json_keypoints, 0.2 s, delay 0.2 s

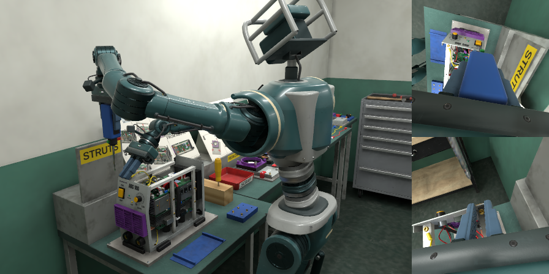R 463 314 1056, 6 76 -64, 100 -8 0, 14. L 462 353 1236, 0 0 -100, 100 2 0, 43. Base. Camera -421 1026 1480, 59 -77 -26, -80 -60 -2
{"right": {"points": [455.1, 222.9, 1133.0, 445.5, 315.8, 1055.8, 479.7, 312.9, 1055.7]}, "left": {"points": [461.5, 353.1, 1355.6, 493.3, 353.2, 1235.7, 430.5, 352.1, 1235.4]}, "base": [0.0, 0.0, 0.000]}

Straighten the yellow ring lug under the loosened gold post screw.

{"right": {"points": [455.1, 222.8, 1133.0, 452.5, 315.2, 1055.7, 472.8, 313.5, 1055.7]}, "left": {"points": [461.2, 352.9, 1356.7, 487.9, 352.9, 1236.8, 435.4, 352.0, 1236.6]}, "base": [0.0, -0.1, 0.000]}
